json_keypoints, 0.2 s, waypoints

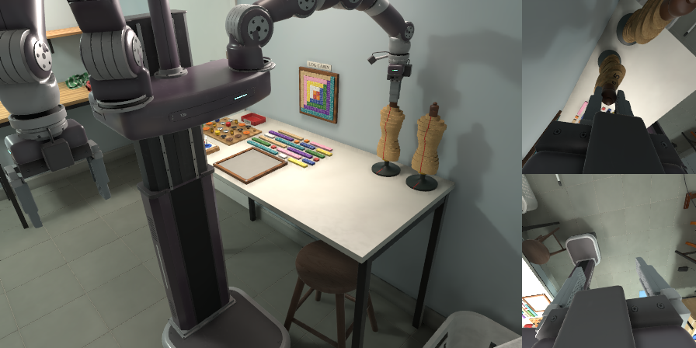R 307 -401 1202, 0 0 -100, 0 -100 0, 94. L 203 720 1060, 1 1 -100, 37 -93 0, 27. Base. Camera 888 -491 1514, -67 56 -49, 66 75 -6
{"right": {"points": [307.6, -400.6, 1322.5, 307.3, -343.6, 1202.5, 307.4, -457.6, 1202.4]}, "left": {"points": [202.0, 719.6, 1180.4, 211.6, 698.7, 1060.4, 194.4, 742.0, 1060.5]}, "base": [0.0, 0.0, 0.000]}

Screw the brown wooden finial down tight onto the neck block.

{"right": {"points": [307.9, -399.9, 1322.7, 307.7, -342.7, 1202.8, 307.7, -456.7, 1202.7]}, "left": {"points": [200.5, 719.2, 1176.8, 200.8, 701.8, 1056.6, 202.6, 739.0, 1057.0]}, "base": [-0.1, 0.1, 0.001]}
